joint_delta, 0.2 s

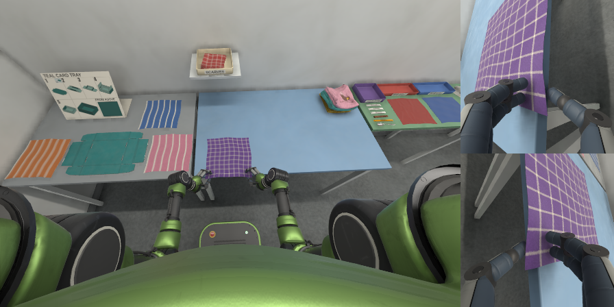R joints 4 -14 92 23 -80 -29, 442 -126 760, 61 51 -61, 71 -1 70, 24, tips 0 -19 145, 12 19 146, -12 24 146. L joints 1 -13 92 24 -81 -28, 440 109 762, 58 -53 -62, -72 1 -69, 26, tips 0 22 145, 12 -21 146, -12 -23 147. Torso joints 685. Base. Camera 97 -3 1673, 48 -2 -88, -4 -100 0

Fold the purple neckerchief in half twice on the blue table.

R502474505511568468497t500501501i500498501m500496500 L497473506506573471493t500497500i500503499m500504499 B500500500
